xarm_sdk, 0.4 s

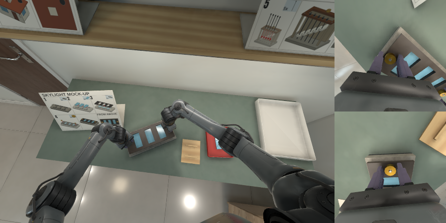R 467 -127 78, 0 0 -100, -99 -16 0, 39. L 463 142 77, 0 0 -100, 47 -88 0, 39. Base. Camera 215 -21 975, 37 -14 -92, -36 -93 0
right.set_servo_cartesian([467.4, -127.4, 77.7, -179.9, -0.1, -81.0])
right.set_gripper_position(353)
left.set_servo_cartesian([462.7, 142.4, 77.4, 179.8, -0.1, 28.3])
left.set_gripper_position(354)
base.move(0.0, 0.0, 0.0)

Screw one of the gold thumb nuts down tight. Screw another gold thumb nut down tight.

right.set_servo_cartesian([467.3, -127.3, 77.2, -179.9, -0.1, -70.4])
right.set_gripper_position(191)
left.set_servo_cartesian([461.8, 142.6, 76.8, 179.8, 0.0, 38.8])
left.set_gripper_position(164)
base.move(0.0, -0.1, 0.0)
